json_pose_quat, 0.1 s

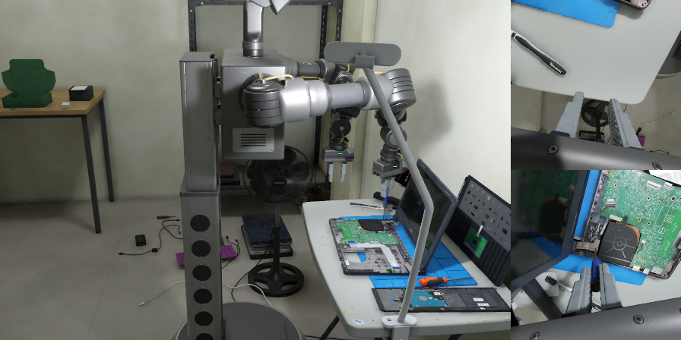R 510 43 129, -1 2 -100, -88 -47 0, 11. L 373 216 115, 0 0 -100, -100 -4 0, 33. Base. Camera 0 -1473 803, 4 93 -36, 100 -4 1
{"right": {"position": [0.510, 0.043, 0.129], "rotation": [0.006, -0.858, 0.513, 0.007], "gripper": 0.011}, "left": {"position": [0.373, 0.216, 0.115], "rotation": [0.001, -0.722, 0.692, 0.001], "gripper": 0.033}, "base": [0.000, 0.000, 0.000]}

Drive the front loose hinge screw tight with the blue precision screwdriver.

{"right": {"rotation": [0.004, -0.961, 0.278, 0.009], "gripper": 0.000}, "left": {"position": [0.372, 0.216, 0.115]}}
